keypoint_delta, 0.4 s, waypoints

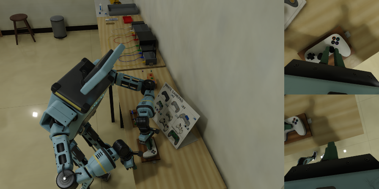R -18 1241 809, 35 93 4, 12 0 -99, 0. L 80 1304 1016, 26 95 -19, -56 -1 -83, 17. Base. Camera 1364, 1 64 77, 100 -2 0

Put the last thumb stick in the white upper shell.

R500500500 L500507500504501506496501495 B500500500
